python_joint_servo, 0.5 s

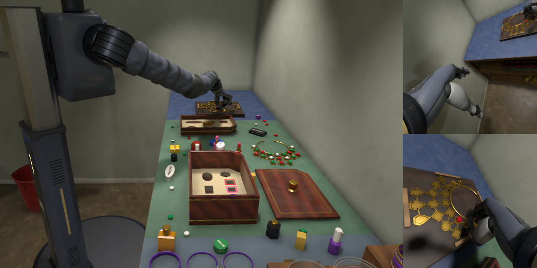R joints 60 7 -60 48 28 -53 38, 736 -61 811, 6 0 -100, 100 8 6, 0, tips 17 41 106, 19 52 108, 7 44 74, -10 40 66, -21 39 60. L joints -5 66 38 129 72 -96 23, 396 414 1063, 0 0 -100, -100 0 0, 96, tips 15 12 123, 21 -106 124, 4 -106 125, -13 -107 122, -28 -104 102. Torso joints 687. Base. Camera -351 -1050 1290, 63 67 -39, 73 -68 2
right.servo_j([1.042, 0.118, -1.054, 0.840, 0.483, -0.926, 0.671])
right.gripper.move(0.000)
right.move_thumb(0.017, 0.041, 0.106)
right.move_index(0.019, 0.052, 0.108)
right.move_middle(0.007, 0.044, 0.074)
right.move_ring(-0.010, 0.040, 0.066)
right.move_little(-0.021, 0.039, 0.060)
left.servo_j([-0.087, 1.146, 0.658, 2.259, 1.254, -1.676, 0.397])
left.gripper.move(0.096)
left.move_thumb(0.015, 0.012, 0.123)
left.move_index(0.021, -0.106, 0.124)
left.move_middle(0.004, -0.106, 0.125)
left.move_ring(-0.013, -0.107, 0.122)
left.move_little(-0.028, -0.104, 0.102)
torso.move(0.687)
base.move(0.000, 0.000, 0.000)

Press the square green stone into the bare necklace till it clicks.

right.servo_j([1.035, 0.099, -1.055, 0.787, 0.483, -0.892, 0.659])
right.move_thumb(0.019, 0.051, 0.100)
right.move_index(0.022, 0.040, 0.101)
right.move_middle(0.007, 0.044, 0.069)
right.move_ring(-0.010, 0.040, 0.061)
right.move_little(-0.020, 0.040, 0.055)
left.servo_j([-0.083, 1.156, 0.644, 2.253, 1.254, -1.667, 0.401])
